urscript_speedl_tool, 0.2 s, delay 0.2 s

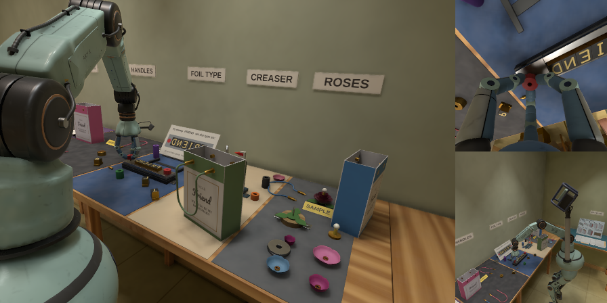R -385 342 945, 0 100 0, -1 0 -100, 19, tips 0 -19 146, 14 8 145, -15 8 145. Base. Camera 396, 2 31 95, 100 -5 0

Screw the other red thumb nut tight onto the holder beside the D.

speedl(in_tool([0.000, 0.000, 0.000, 0.00, 0.00, 0.00]), a=5)
rq_move(247)
set_thumb([0.000, 0.005, -0.001])
set_index([0.003, -0.006, 0.003])
set_middle([0.000, 0.000, 0.000])
set_base([0.000, 0.000, 0.00])
